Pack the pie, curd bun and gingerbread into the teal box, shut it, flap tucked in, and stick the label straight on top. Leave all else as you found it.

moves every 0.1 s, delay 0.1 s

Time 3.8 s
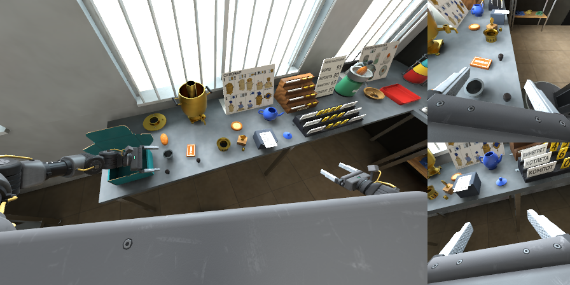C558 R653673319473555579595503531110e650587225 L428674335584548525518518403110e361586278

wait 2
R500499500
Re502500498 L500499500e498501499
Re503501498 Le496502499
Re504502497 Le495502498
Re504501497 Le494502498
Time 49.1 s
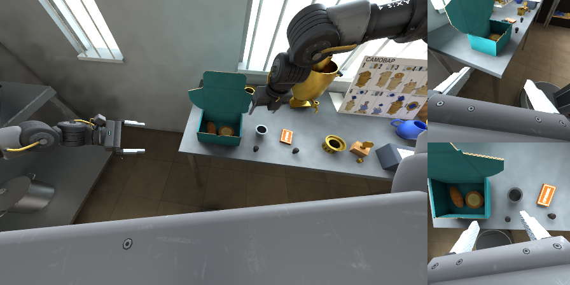C558 R549604351498597526600500507082e605516322 L428624335584548524518518403110e347558265

B500500455
B500500462
R499500500500499500500 B500500469
L499499499 B500500475
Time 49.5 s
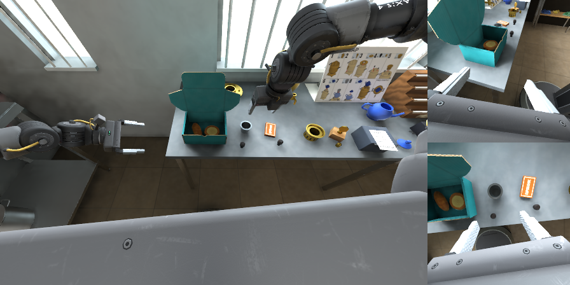C558 R549604351498597526600500508082e605516322 L428624335584548524518518403110e347558265

B500500482
R499500500 B500500490
hold
hold
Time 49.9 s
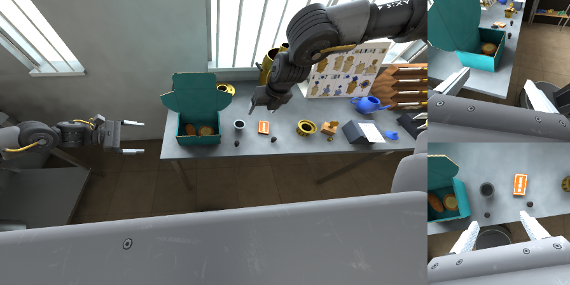C558 R549604351498597526600500508082e605516322 L428624335584548525518518403110e347558265

L499500500
hold
hold
hold
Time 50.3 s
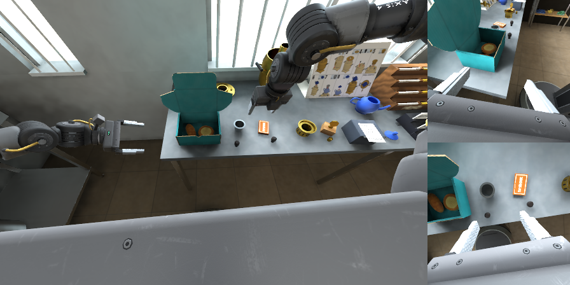C558 R549604351498597526600500508082e605516322 L428624335584548525518518403110e347557265

R504506504501501500500
R509514508503503500500
R516525514504506500500
R521532519506507501500
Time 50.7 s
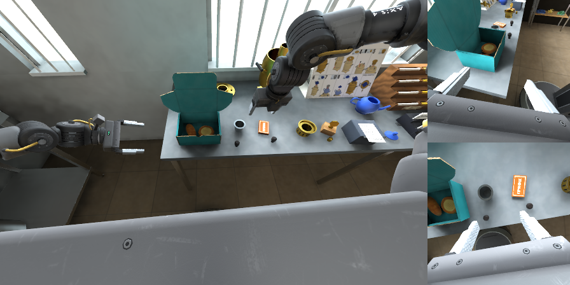C558 R552609354499596529600499504082e607520323 L428624335584548525518518403110e347557265

R525538523507508501500
R527540524507509500500
R527541524508509500500e510529501
R526540524508509499500e508529501
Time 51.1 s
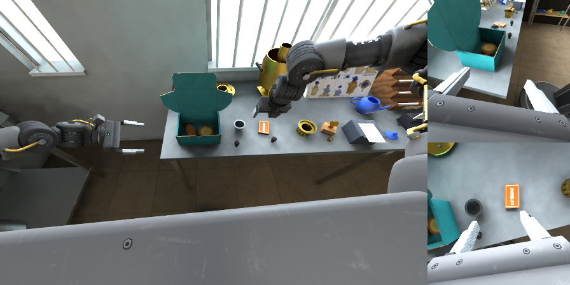C558 R562625364503593537600500492082e612532323 L428624335584548525518518403110e347557265

R525538523508508499500e508530500
R523534520507507499497e507529500
R518526516505506500500e505520499
R512518511504504500500
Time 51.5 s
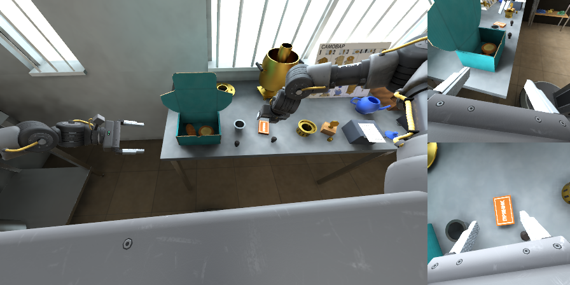C558 R571638371508589544598500482079e614543323 L428624335584548525518518403110e347558265

R506509506
hold
hold
hold
hold
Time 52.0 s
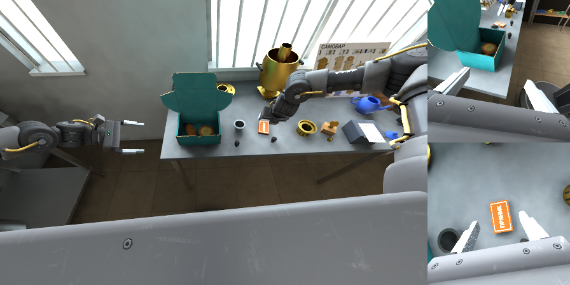C558 R573641373509588546598500481079e615544323 L428624335584548525518518403110e347557265

hold
R500508502500501500500
R501518504500502500500
R502530506500502500500
R502535508500502500500
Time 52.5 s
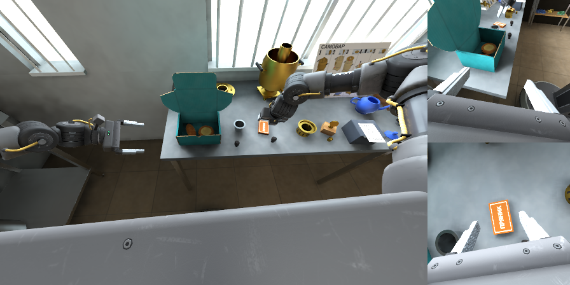C558 R573645374510588546598500479079e613549324 L428624335584548525518518403110e347557265

R502535507500502500500
R501529506
R501521503
R500514501
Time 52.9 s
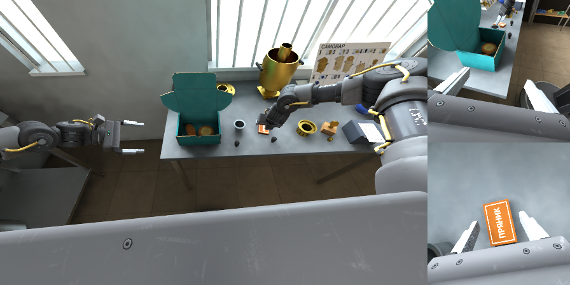C558 R573658377511588545597500477079e610557325 L428624335584548525518518403110e347557265

R501507500
hold
hold
R500501500500500500467
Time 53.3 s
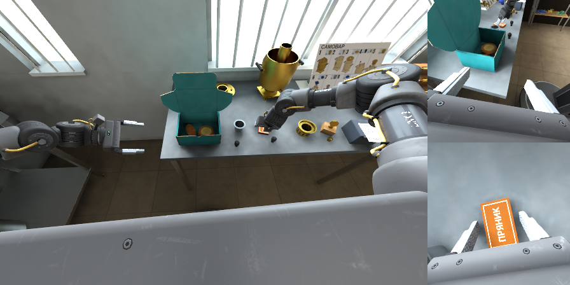C558 R574660377511588546597500477079e610559325 L428624335584548525518518403110e347557265

hold
hold
hold
hold
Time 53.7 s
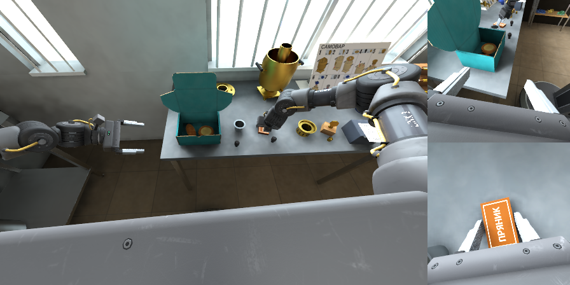C558 R574660377511588546597500477047e610559325 L428624335584548525518518403110e347557265

hold
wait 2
R500494501
R500486501
R500475501e502481500
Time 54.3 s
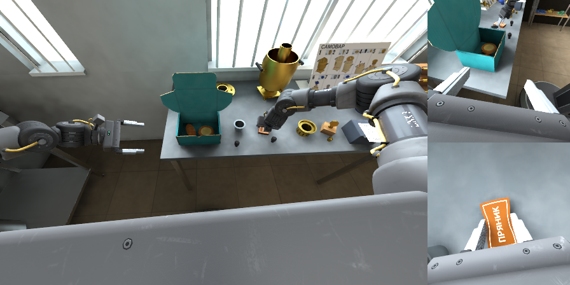C558 R573659377511588546597500477046e611557325 L428624335584548525518518403110e347557265

R500468499
R500463500
R500464500
R500471500
